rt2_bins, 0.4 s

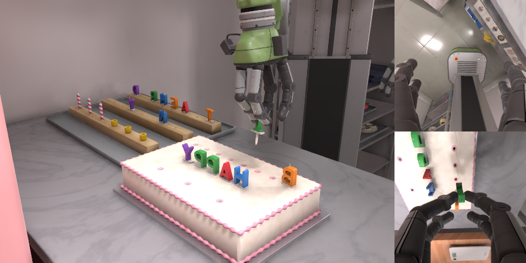R 618 -288 179, 11 12 -99, -69 72 1, 5, tips 18 -9 146, 18 12 148, -18 19 147, -18 -19 147. L 378 87 159, 0 0 -100, 0 -100 0, 126, tips 18 74 147, 18 -74 147, -18 -74 147, -18 74 147. Base. Camera 1308 -376 414, -93 -5 -36, -4 100 -1

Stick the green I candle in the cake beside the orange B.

0 155 148 104 128 128 128 255 128 128 128 128 128 128 128 128 128 128 128 128 128 128 128 128 128 128 0 128 128 128 128 128 128 128 128 128 128 128 128 128 128 128
